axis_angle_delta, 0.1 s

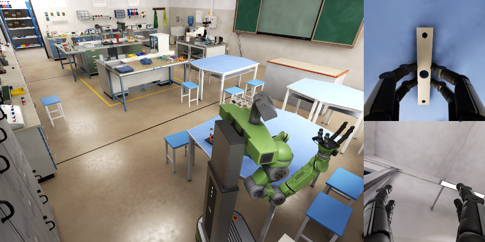R 325 -239 693, -9 -8 99, -99 -8 -9, 126, tips 18 -74 147, 18 74 147, -18 74 147, -18 -74 147. L 520 271 14, 0 0 -100, -28 96 0, 22, tips 19 18 146, 18 -20 146, -18 -19 146, -18 18 146. Base. Camera -581 -892 1233, 18 84 -51, 98 -20 0

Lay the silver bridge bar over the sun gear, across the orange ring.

right position: 0.0 0.0 0.0; rotation: -0.78 0.63 0.02 0.1; thumb: 0.0 0.0 0.0; index: 0.0 0.0 0.0; middle: 0.0 0.0 0.0; ring: 0.0 0.0 0.0
left position: 0.0 -0.1 0.2; rotation: -0.45 0.89 -0.08 0.1; gripper: 0.7; thumb: 0.0 -2.2 -1.0; index: 0.0 3.1 -1.5; middle: 0.0 3.2 -1.6; ring: 0.0 -3.1 -1.6
base: 0.0 0.0 0.0
